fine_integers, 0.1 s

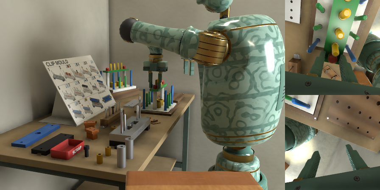R 349 -350 992, 0 0 -100, 71 -70 0, 60. L 421 -63 954, 1 0 -100, -99 -17 -1, 32. Base. Camera -177 1209 1198, 45 -87 -20, -88 -47 1
34945,-34963,99170,-28966,-12152,76,5974,42067,-6269,95392,-23960,20226,-79,3241,0,0,0

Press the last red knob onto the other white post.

34913,-34961,99196,-28970,-12153,68,5974,42053,-6228,95518,-23954,20219,-85,3241,-11,0,-1
